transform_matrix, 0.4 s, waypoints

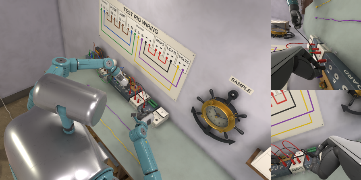R 542 56 139, 32 80 -50, 93 -37 0, 1, tips 18 35 106, 19 56 108, 7 44 64. L 631 297 96, 56 0 -83, -1 100 0, 0, tips 15 -37 124, 16 -57 125, 6 -44 64. Base. Camera -79 -393 1136, 52 44 -73, 75 -65 13
right matrix: 0.186 0.929 0.319 0.542 0.467 -0.369 0.804 0.056 0.865 0.000 -0.502 0.139; gripper: 0.001; thumb: 0.018 0.035 0.106; index: 0.019 0.056 0.108; middle: 0.007 0.044 0.064
left matrix: -0.830 -0.007 0.557 0.631 -0.006 1.000 0.004 0.297 -0.557 0.000 -0.830 0.096; gripper: 0.000; thumb: 0.015 -0.037 0.124; index: 0.016 -0.057 0.125; middle: 0.006 -0.044 0.064
base: 0.000 0.000 0.000

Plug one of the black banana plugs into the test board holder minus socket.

right matrix: 0.185 0.929 0.319 0.542 0.467 -0.369 0.804 0.056 0.865 0.000 -0.503 0.139; gripper: 0.000; thumb: 0.017 0.037 0.104; index: 0.019 0.053 0.105
left matrix: -0.836 -0.008 0.549 0.631 -0.009 1.000 0.001 0.298 -0.549 -0.004 -0.836 0.088; thumb: 0.016 -0.050 0.119; index: 0.018 -0.044 0.121
